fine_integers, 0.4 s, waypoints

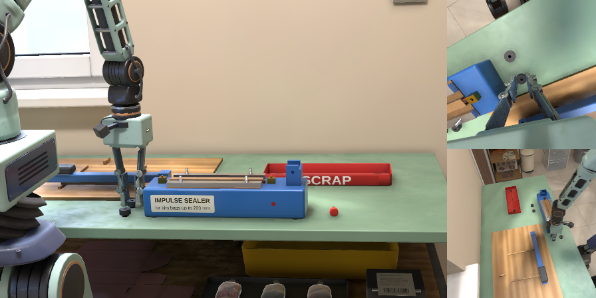R 416 -135 25, 0 1 -100, 17 99 1, 22. Base. Camera -1110 -613 504, 96 17 -23, 16 -99 -5
41554,-13470,2491,-2616,-31264,-109,2234,0,0,0

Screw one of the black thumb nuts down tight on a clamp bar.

41554,-13470,3091,-2599,-31272,-107,1359,-5,3,2
